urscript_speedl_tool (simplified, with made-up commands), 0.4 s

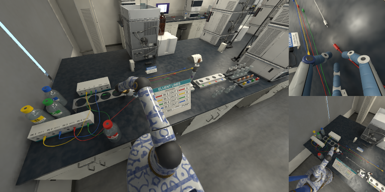R -84 738 686, 48 75 46, -54 67 -51, 30, tips 0 -23 147, 20 12 147, -20 11 146. Base. Camera 796, 0 75 66, 100 0 0

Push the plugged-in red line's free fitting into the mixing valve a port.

speedl(in_tool([0.004, -0.029, 0.034, 0.00, 0.02, 0.02]), a=5)
rq_move(202)
set_thumb([0.000, 0.000, 0.000])
set_index([0.000, 0.000, 0.000])
set_middle([0.000, 0.000, 0.000])
set_base([0.000, 0.000, 0.000])
